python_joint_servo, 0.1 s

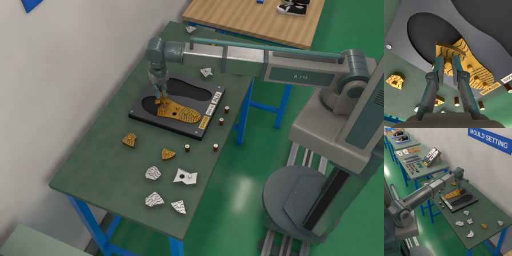R joints -27 93 122 121 0 -93 62, 673 322 954, -1 0 -100, -56 -83 1, 13. Torso joints 659. Base. Camera -13 1063 2009, 36 -50 -79, -82 -58 -1
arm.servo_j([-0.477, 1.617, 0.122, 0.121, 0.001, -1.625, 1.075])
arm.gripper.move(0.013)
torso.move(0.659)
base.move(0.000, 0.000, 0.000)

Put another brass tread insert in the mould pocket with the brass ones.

arm.servo_j([-0.446, 1.603, 0.130, 0.129, 0.004, -1.605, 1.305])
arm.gripper.move(0.000)
